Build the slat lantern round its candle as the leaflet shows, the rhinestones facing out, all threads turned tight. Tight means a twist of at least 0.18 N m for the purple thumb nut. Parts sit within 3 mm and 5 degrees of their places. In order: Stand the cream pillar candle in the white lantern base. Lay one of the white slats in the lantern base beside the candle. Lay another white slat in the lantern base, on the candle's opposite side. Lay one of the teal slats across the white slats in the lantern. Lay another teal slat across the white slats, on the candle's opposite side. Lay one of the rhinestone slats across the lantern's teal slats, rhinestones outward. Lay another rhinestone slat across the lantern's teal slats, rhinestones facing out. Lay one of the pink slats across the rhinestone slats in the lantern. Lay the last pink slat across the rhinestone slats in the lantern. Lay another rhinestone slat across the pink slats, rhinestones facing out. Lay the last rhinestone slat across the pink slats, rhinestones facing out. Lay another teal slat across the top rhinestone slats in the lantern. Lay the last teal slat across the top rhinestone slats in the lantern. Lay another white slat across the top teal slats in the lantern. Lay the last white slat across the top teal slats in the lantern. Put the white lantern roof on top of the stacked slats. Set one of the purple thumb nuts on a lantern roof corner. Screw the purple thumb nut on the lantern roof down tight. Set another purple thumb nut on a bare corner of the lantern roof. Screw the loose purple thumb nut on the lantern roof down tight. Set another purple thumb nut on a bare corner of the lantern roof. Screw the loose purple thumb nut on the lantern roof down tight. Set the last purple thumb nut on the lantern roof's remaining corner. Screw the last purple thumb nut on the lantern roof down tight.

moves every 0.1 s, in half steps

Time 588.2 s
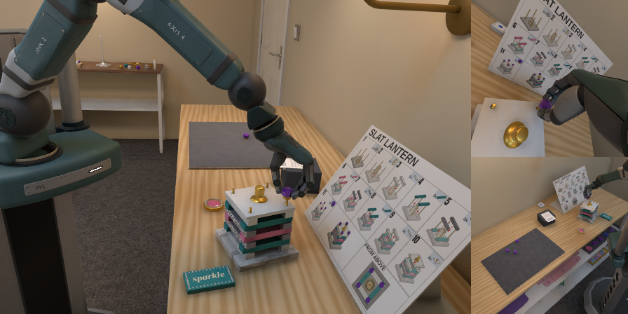C523 R533594429495600501599505484018t516529624i522563625m504561625e433493441

hold
hold
R502502499499500498500
R500504500500502497500
R500506500
R500506500
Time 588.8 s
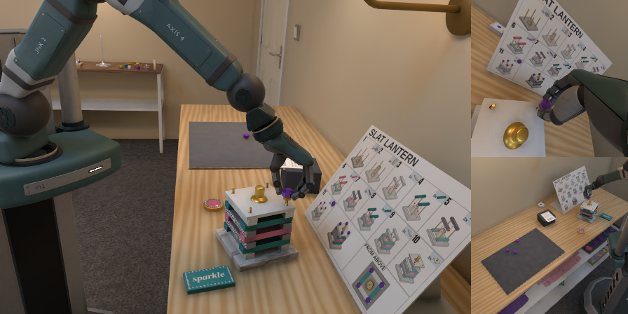C523 R533595429496600501599504484018t516529624i522563625m504561625e433493441

R500508500
R500510500
R500510500
R500512500
hold
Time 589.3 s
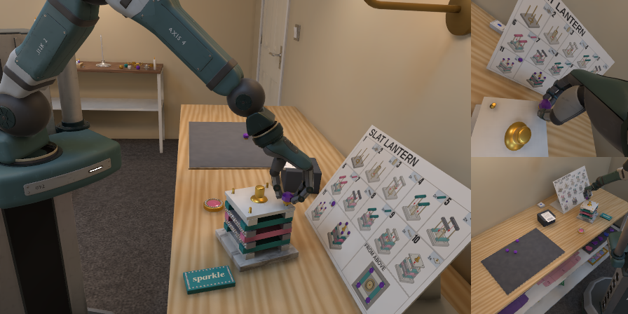C523 R533598429496600501599504484018t516528624i522563625m504561625e434494441

hold
Rt499511497i499494498
hold
Rt500508498i500495498m500498499
Rt500503500i500498500m500499500
Rt500499500i500501500m500501500
Rt500497500i500503500m500503500
Rt500495500i500505500m500505500
Rt500492500i500508500m500512500
Rt500496500i500506500m500509500
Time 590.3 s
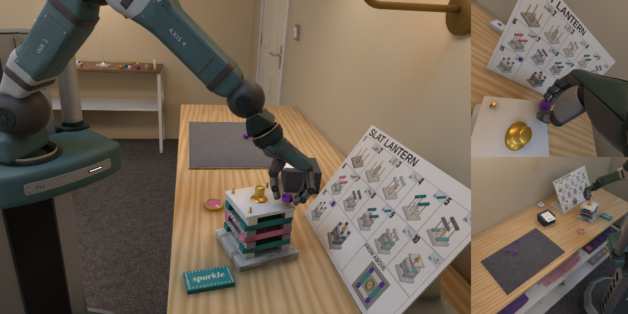C523 R533598429496600501599504484030t515523624i521569625m504567625e434494441

hold
hold
hold
hold
R503478500501500509500t500505500i500496500m501495500
R507460500503500522500
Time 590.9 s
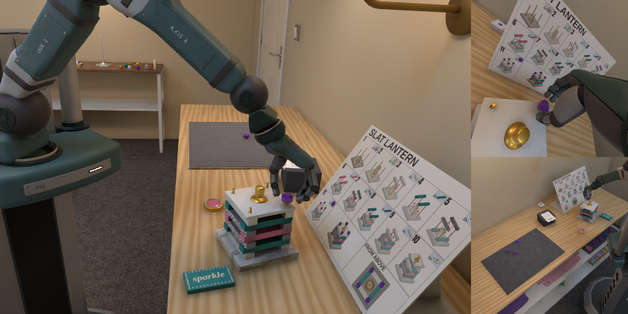C523 R533595429491600502598509484032t515523624i522571625m504570625e434494441

R513468498506500543500i500496500
R518488497509500557500t500504500m500499500
R519504496510500562500t500499500i500501500
R516512498509500560500t500505499i499497499m500498499
R507518500507500541500t499500500i500499500m500499500
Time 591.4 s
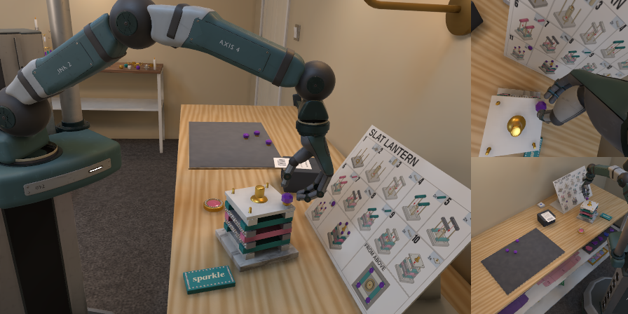C523 R536593429445583509582556487024t515528624i521567625m504567625e452512438

R503526500504500519500
R497518500m500501501
R499506498t500499500
R500500500500500500500
hold
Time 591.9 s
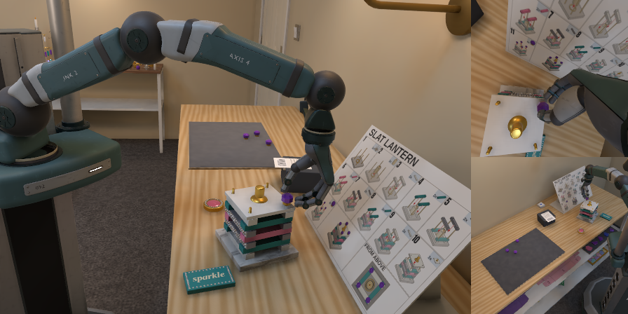C523 R535596429441580510579560487026t515527624i521567625m504567626e457520437

Rt500503500i500497500m500496499
R497502500t500504500i500496500m500494499
R494506499t500504500i500496500m500495500
R494506499t500504500i500496500m500496500
R496504501t500499500i500496500m500501500
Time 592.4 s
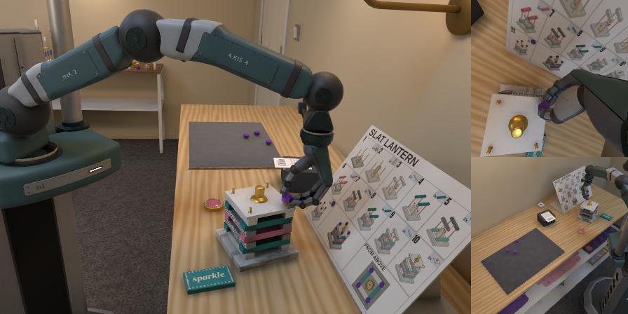C523 R535597429441580510579560487017t515530624i522563625m504562625e456519437

R497504500500502500500t500502500i499499500m500500499
R497504500500506500500t501505499i499497499m500498499
R496504498500522500500
R497504495500538500500t501507499i500496499m500497500
R494502492500550500500
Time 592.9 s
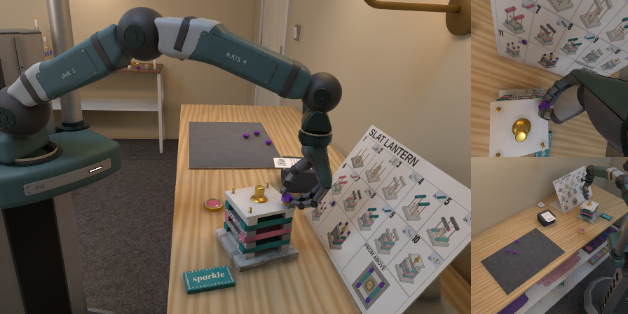C523 R535597429444580521575560471017t514530624i521562625m504562625e456518437

R494502492500558500500
R494504492501562502500
R493504493501564502500
R490504493500580500500
R486504490500602500500
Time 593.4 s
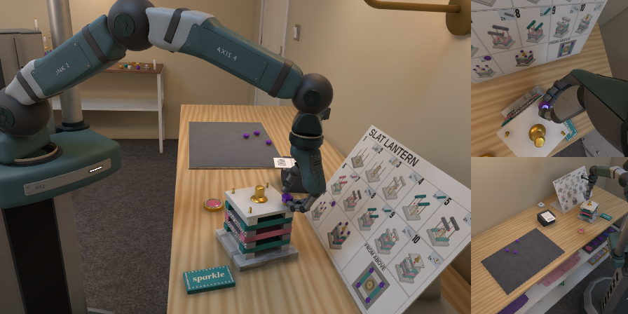C523 R534597428469580551542560432016t514531625i521562625m504562626e452513435

R483504493500614500500
R482504498500618500500
R481504501500616500500
R483504504501614502500
R486504508501612502500
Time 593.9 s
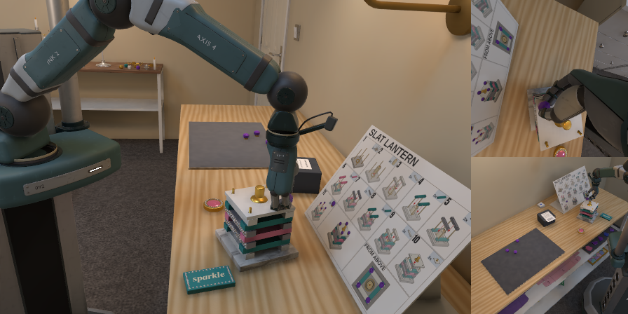C523 R532597427530580552461560431016t514531625i521562625m504562626e445504437

R486504512501612502500t503506498
R490504514500610500500
R493504515501606502500
R497502510501572502500
R501504504501530502500
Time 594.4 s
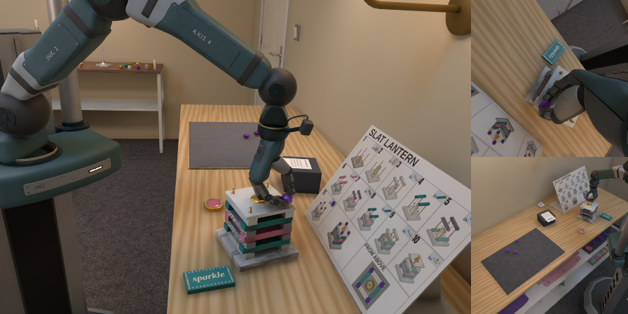C523 R531597428559580514422560482016t514531624i521562625m504562626e442500441

R501504502
R501504502500502500500
hold
Rt503505499i500497499m500498499
R502502499t501502500i500499500m500499500
R502500499500498500500t500499500i500501500m500501500
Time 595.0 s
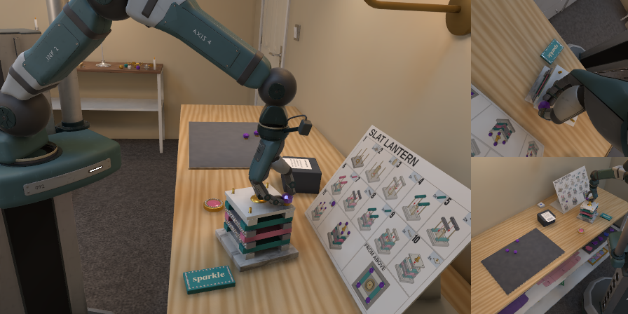C523 R531597428559580513422560483016t515530624i522562625m504562626e442500441

R499498498500492500500t500498500i500503500m500503500
R498496497500486500500i500502500m500502500
R501496492500456500500
R507498485500418500500m500502500
R511500485500398500500
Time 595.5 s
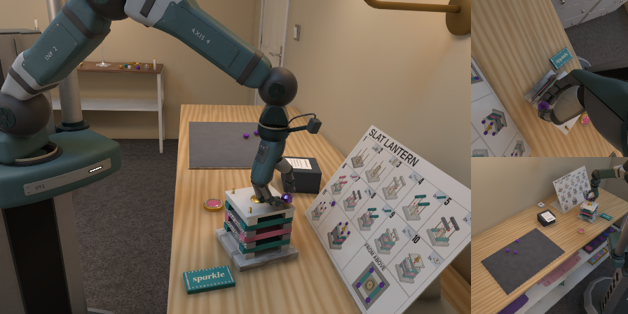C523 R531596427551580532433560457021t514529624i522565626m504565626e442500439

R515500487500394500500m500501500
R516500491500390500500
R518500494500388500500
R520500498500388500500
R520500503500388500500
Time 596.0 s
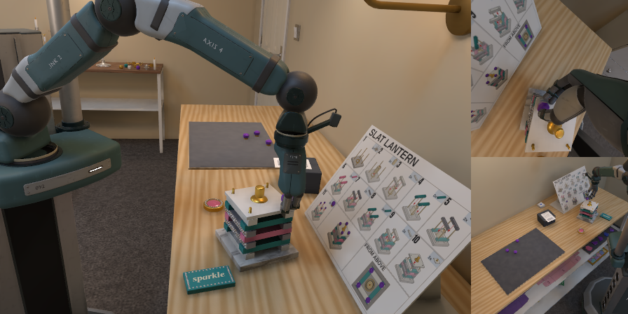C523 R533596426499580560501560420021t514529624i522565626m504566626e448508435

R516500506500404500500
R512500506499424498500
R507498507500438497500
R506500508500440500500
R506500508500440500500
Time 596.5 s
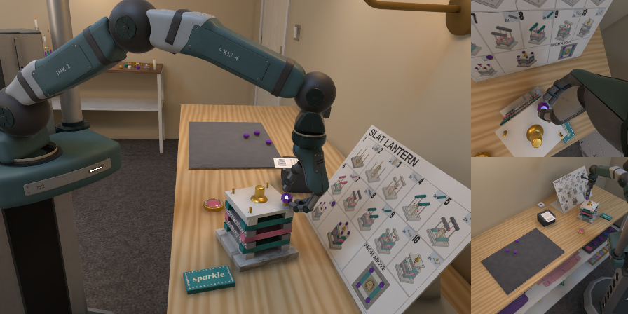C523 R535596427459580544554560441021t514529624i522565626m504566626e454515435

R506500508500440500500
R504498509500440500500
R504500509500440500500
R504500509500440500500
R501500512500440500500
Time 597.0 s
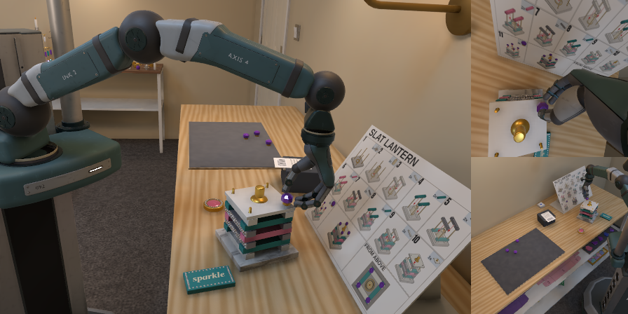C523 R536596429442580515577560480021t514529624i522565626m504566626e457519437

R499500513500438500500
R498500511500438500500
R499500508500440500500
R497500510500440500500
R495500511500438500500
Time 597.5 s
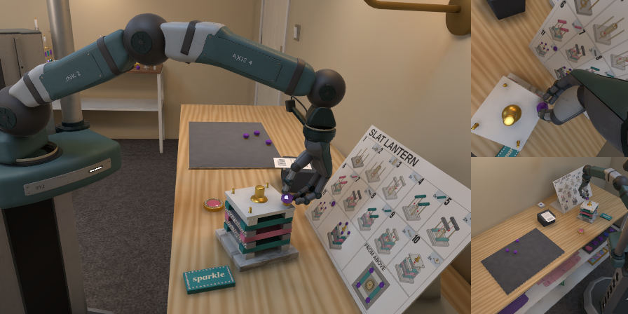C523 R535597430443580481576560525021t514529624i522565626m504566626e458520440

R494500509500438500500
R493498507500440500500
R490500507500440500500
R490500507500440500500
R492500506500440500500
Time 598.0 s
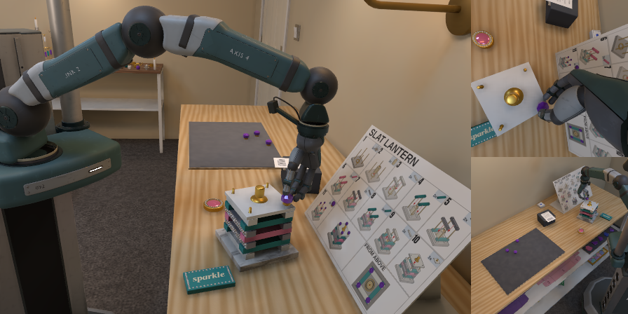C523 R534596432463580453550560562021t514529624i522565626m504566626e456517443

R491500504500440500500
R490500503500440500500
R490498503500440500500
R490498503501440502500
R486500500500424500500
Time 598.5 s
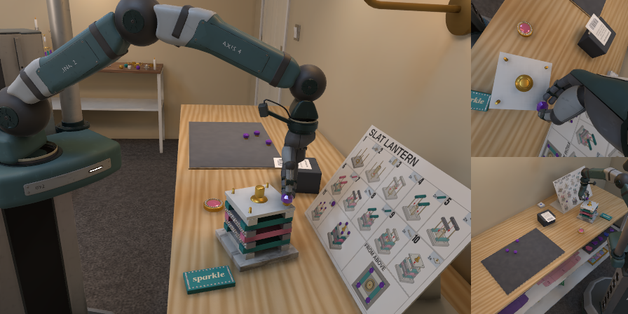C523 R533596432494580440508560579021t514529624i522565626m504566626e452511445

R482500496500400500500
R480498492500388500500
R483500490500390500500
R490500493501426502500
R497500495501470502500
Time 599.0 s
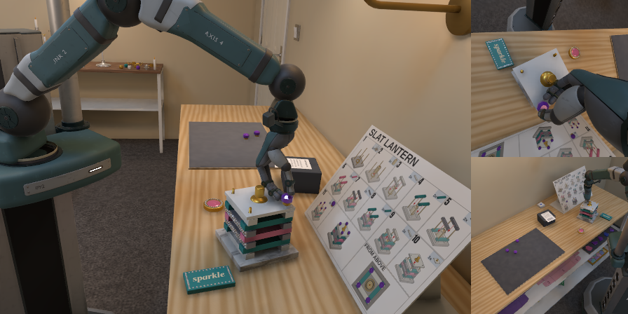C523 R531596431543580457444560557021t514529624i522565625m504566626e445503445

hold
R499500498500500500500i500501500
Rt501503500i500496500m500496499
R500504497t501504500i500495500m500494499
R503508493500502500500i500495500m500494500
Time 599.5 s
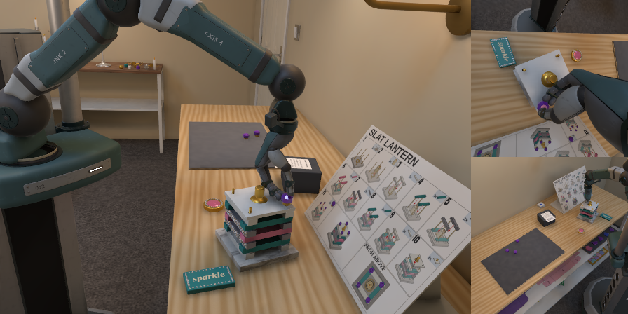C523 R531597431543580458442560555015t515531624i521561626m504562625e445503445

R504508492t500504500i500497500m500495500
Rt500501500i500498499m501500500
R505506494500504500500t501505498i500496498m500499499
R505506494500508500500
R507506495500520500500
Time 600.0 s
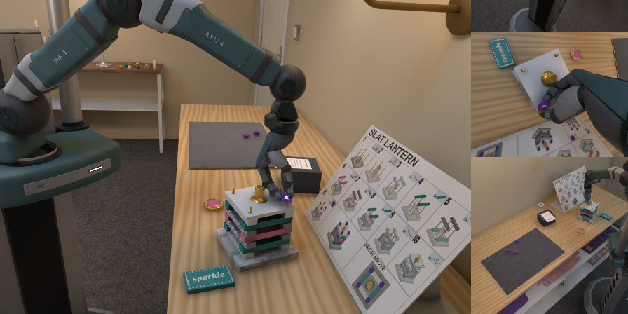C523 R531597431541580456445560558013t515532624i521560625m504562625e446504445

R509506499500536500500
R513506501500566500500
R516506501499594498500
R519506499499610498500
R519506496500616500500
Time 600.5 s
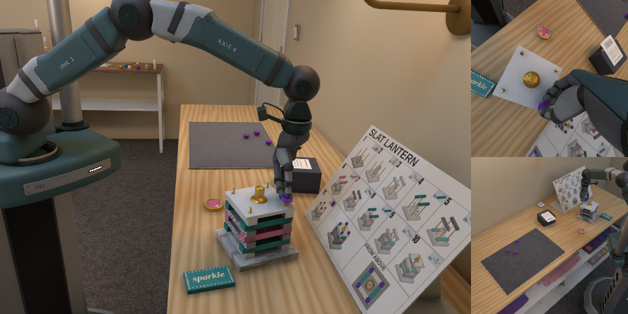C523 R532597431500580440499560580013t515533623i522560625m504562625e451509445

R519506492500618500500
R516506488499616498500
R512504486499600498500
R508504487500578500500
R505504487500566500500
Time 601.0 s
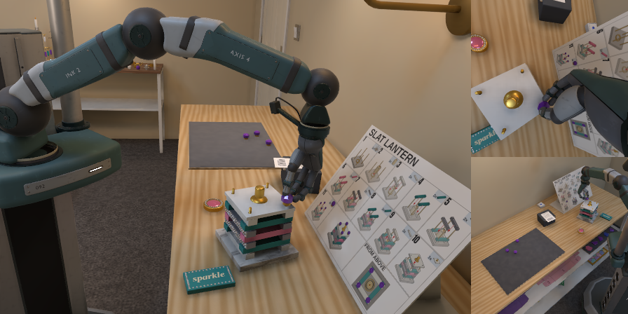C523 R534597431453580462561560551013t515533623i522560625m504562625e457518442

R504504488500562500500
R502504489500560500500
R501504487500562500500
R501504487500562500500
R499504488500562500500
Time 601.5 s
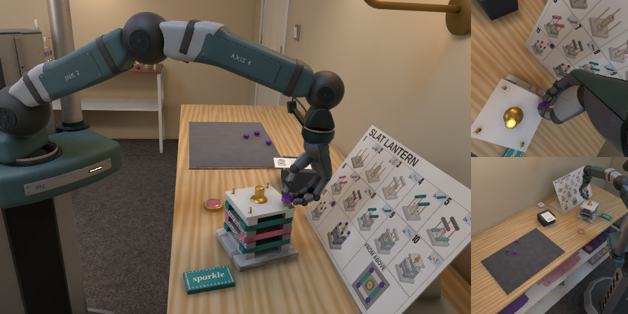C523 R535597430440580492579560510013t515532623i522560625m504562625e457520439

R496504488500562500500
R496504488500562500500
R495504489500560500500
R495504489500562500500
R492504489500580500500
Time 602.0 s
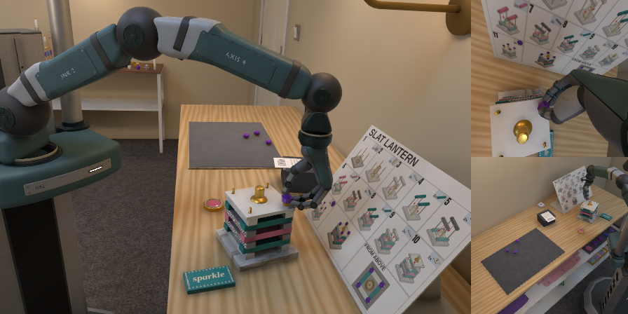C523 R535597428446580526572560465013t515532623i522560625m504561625e456518436

R489504488500604500500
R486504488501616502500
R483504490501618502500
R484504494500616500500
R482504498500614500500
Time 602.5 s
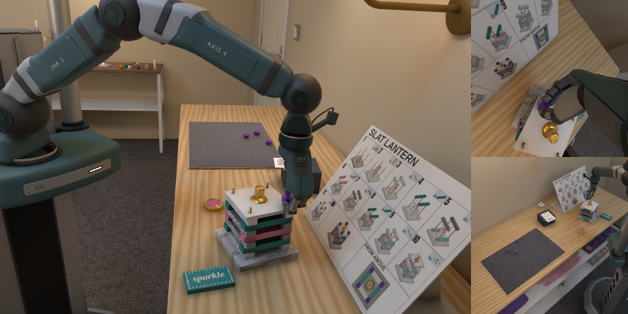C523 R533597427496580560506560420013t515532623i522559625m504561625e449509435

R482504503501612502500
R485504506501610502500
R487504509500610500500
R489504513500608500500
R493504515501606502500
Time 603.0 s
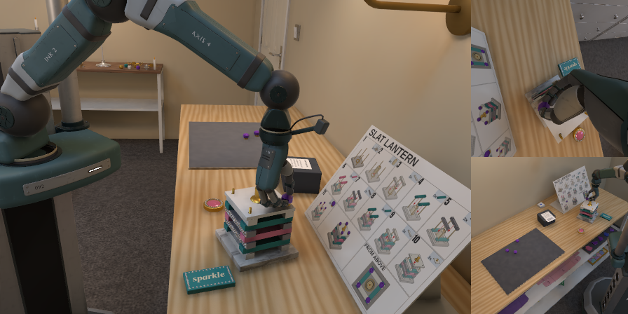C523 R531597427549580536436561453013t514532623i522559625m504562625e443501438

R496504515501604502500
R501504512500572500500
R503504505500530500500
hold
hold
R504502499t501503500i500498500m500499500
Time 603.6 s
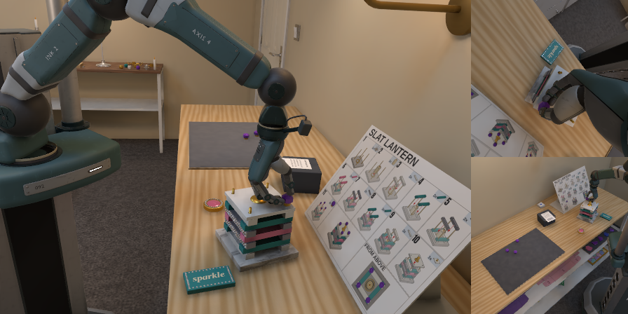C523 R530597428559580513422560483013t514532623i522559625m504562625e442500441

R502500499500498500500t500501500i500499500
R500498497500494500500t500498500i500502500m500502500
R499496496500482500500
R503498490500448500500
R508500487500414500500i500503500m500501500
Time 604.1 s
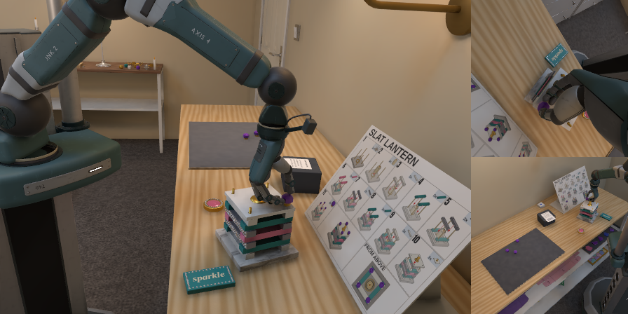C523 R530596427555580524427560468016t514531623i522561625m504564625e442500440

R512500486500396500500t501499500i500503500m500501500
R516498488500392500500t501498501i500503500
R517498490500390500500
R518500494500388500500
R519502499502386499500
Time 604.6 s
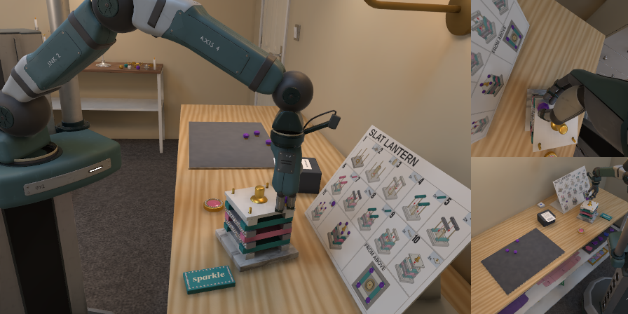C523 R533596426509580560488560421021t515529624i522565625m504565625e447506435

R520500503500390497500
R515500507499408498500
R510500507500428500500
R507500507500440500500
R507500507500442500500
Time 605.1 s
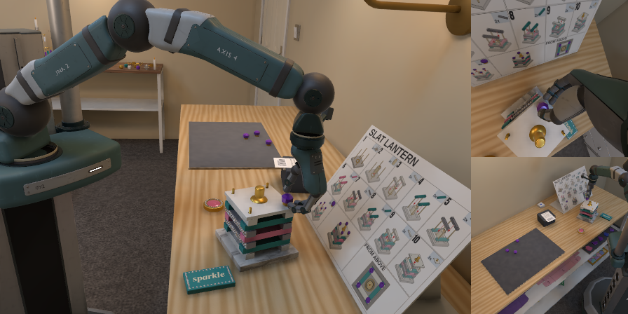C523 R535597427463580548548560437021t515529624i522565625m504565625e453514435

R506500508500440500500
R506500508500440500500
R504500509500440500500
R504500509500440500500
R503498510500440500500
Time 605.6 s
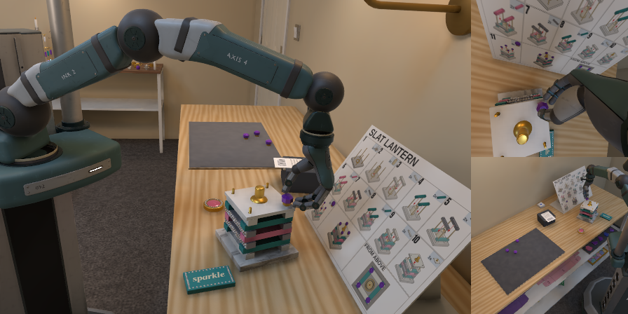C523 R536596428443580521575560473021t515529624i522565625m504565625e456519436

R500500510500438500500
R500500510500438500500
R498500511500438500500
R498500511500440500500
R497500510500440500500
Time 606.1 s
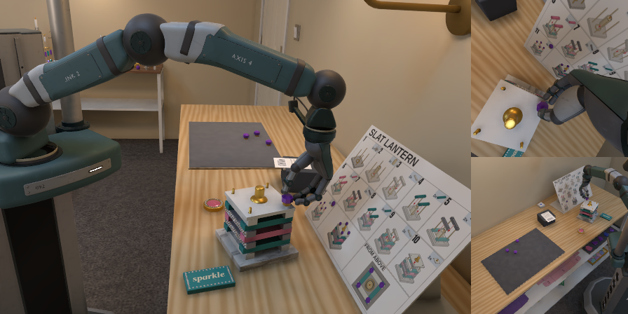C523 R535597430441580486578560518021t515529624i522565625m504565625e458521439

R495500511500438500500
R494500509500438500500
R493498507500440500500
R490500507500440500500
R490500507500440500500
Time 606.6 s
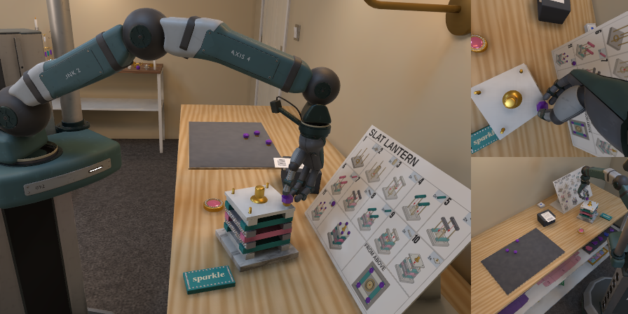C523 R534597431458580457555560558021t515529624i522565625m504565625e456518442

R492498506500440500500
R491500504500440500500
R490500503500440500500
R490498503500442500500
R487500502500438500500
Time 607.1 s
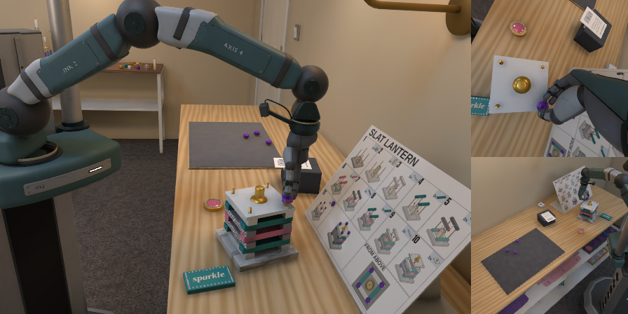C523 R533596432488580441516560578021t515529624i522565625m504565625e453512444

R484500499500418500500
R482500496501398502500
R481500491501388502500
R485500489500394500500
R490498493500434500500
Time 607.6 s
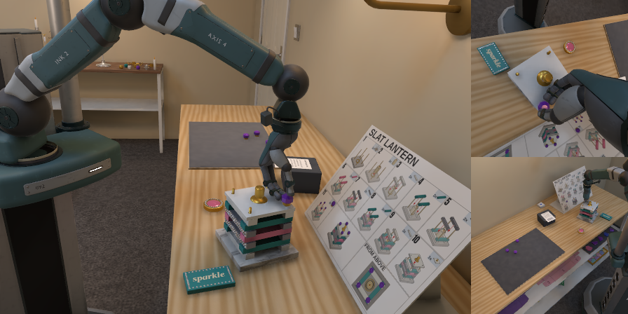C523 R531597431539580454449560561021t515529624i522565625m504565625e446504445

hold
Ri500501501
hold
R499502498500500500500t500505500i500497500m500495500
R502506496i500495500
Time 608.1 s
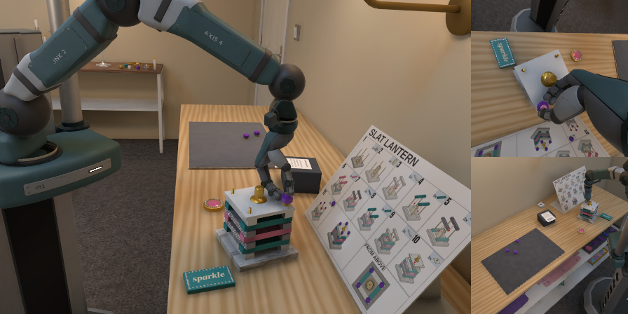C523 R530596431543580458443560556017t515531624i521563625m504563625e445503445

R503510493t500505500i500495500m500495500
R503508493t500499500i500501500
R504508495t500504499i500498499m501500500
R504508495500504500500t501507498i500497499m501499499
R503506498500510500500
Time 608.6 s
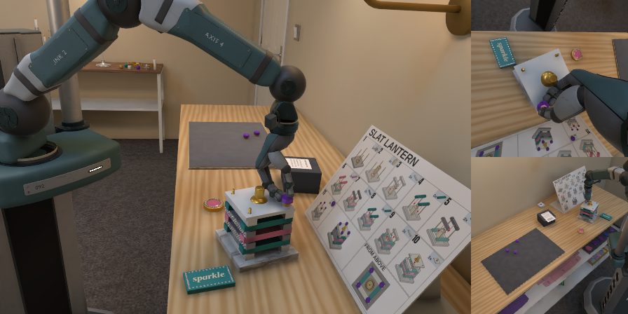C523 R531597430542580457444560557014t515532624i521561625m504561625e446504444

R504506499500522500500
R507506500500540500500
R511506502500572500500
R517506503500598500500
R518506502500612500500
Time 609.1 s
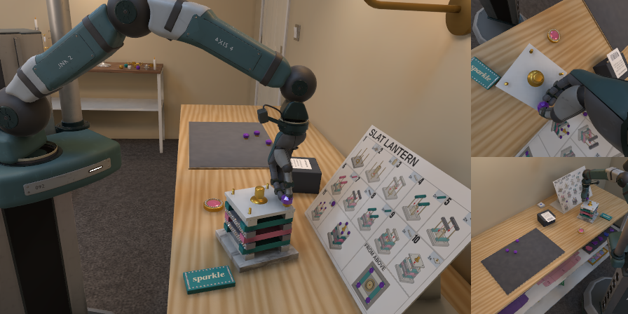C523 R532597431510580441486560579013t514532624i521561625m504561625e450508445

R518506497500616500500
R518506494500618500500
R516506491500614500500
R510506490500594500500
R506506491500574500500
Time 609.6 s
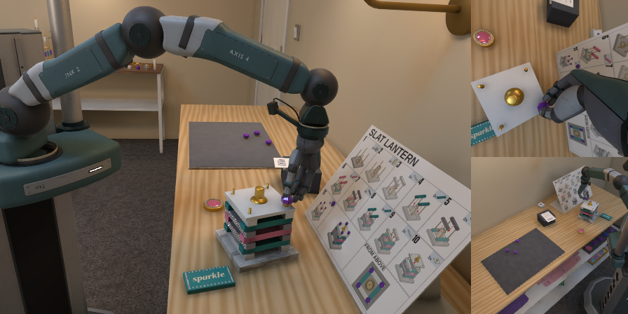C523 R534597430457580458556560556013t514533624i521560625m504562625e456517442

R503506490500564500500
R503506490500562500500t504506498
R500506490500562500500
R500506490500562500500
R499506491500560500500
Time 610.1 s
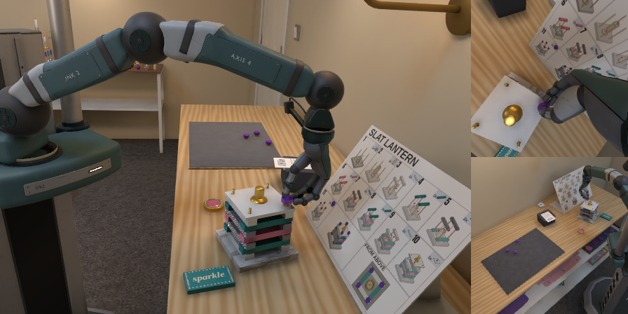C523 R535597429441580487578560517013t514533624i521560625m504562625e457520439

R497506492500560500500
R496506491500562500500
R496506491500562500500
R494506492501562502500
R493506493501566502500
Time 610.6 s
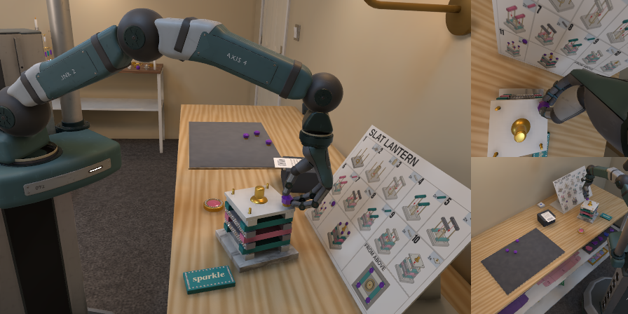C523 R535597428444580521575560473012t515533623i521560625m504562625e456518437

R491506491501584502500t504505499m500496499
R489506491500606500500
R484506492500616500500
R482506496500618500500
R483506500501616502500
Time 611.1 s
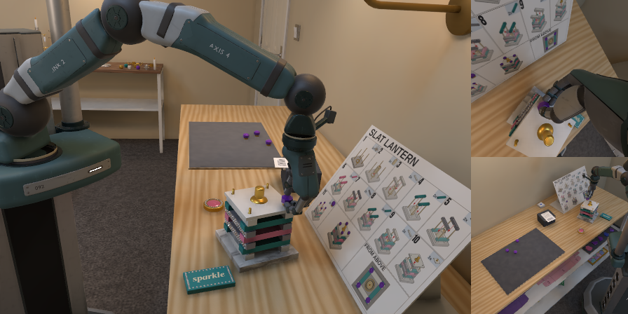C523 R533597426487580558519560422012t515534623i521560625m504562625e450510435

R483506504501614502500
R483506507501612502500
R485506510501610502500
R489506513500608500500
R492506516500608500500
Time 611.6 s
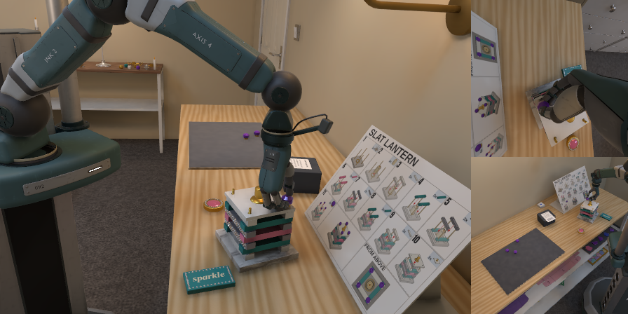C523 R531597426543580543444561443012t516534623i521561625m504562625e443502437

R494506516501608502500
R497506517501598502500t502504500
R501506512501562502500
R503506505500524500500
hold
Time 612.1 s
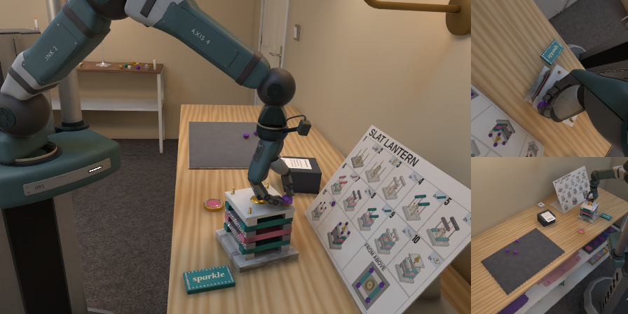C523 R530597428559579513422561483012t517534624i521561625m504561625e442500441

hold
R504506499t501503499m500498499
R503504498501498502500t500501500i500499500m500499500
R502502496501494502500t500499500i500501500m500501500
R501500494500482500500t500497500i500504500m500504500
R503500490500448500500t501496500
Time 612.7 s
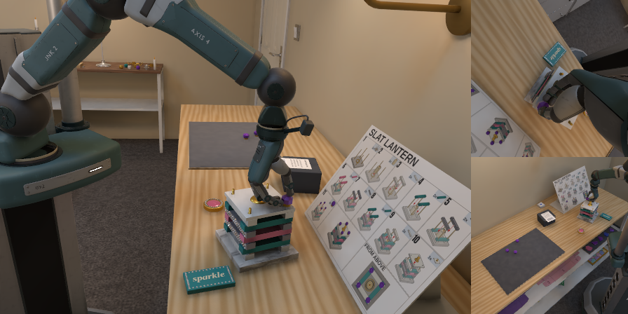C523 R530597427557580520425560474016t516532624i521563625m504563625e441500440

R510500486500414500500t501497500
R514500485500396500500
R515500487500392500500t499499500
R516500491500390500500t499499500
R518500494500388500500
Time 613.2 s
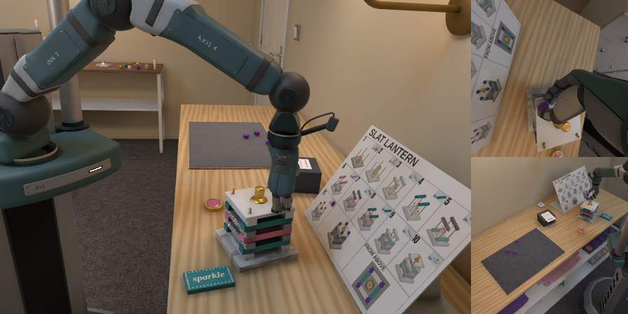C523 R532597425515580558479560423020t516529624i521565625m504565625e445504436

R519500499500386500500t499499500
R520500503500390500500
R515500507499408498500
R510500507499428498500
R507498507500438500500
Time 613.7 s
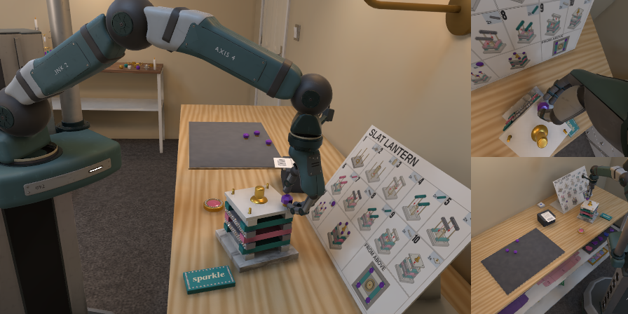C523 R534597426466580550545560434021t515529624i521565625m504565625e452513434

R507500507500442500500
R507500507500442500500
R506500508500440500500
R504500509500438500500
R503502510500440500500
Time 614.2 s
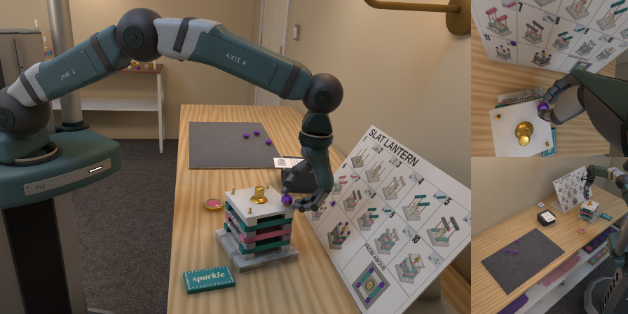C523 R535597427445580524573560468021t515529624i521565625m504565625e456518436

R503500510500440500500
R500500510500438500500
R500500510500438500500
R501500512500440500500
R498498511500440500500
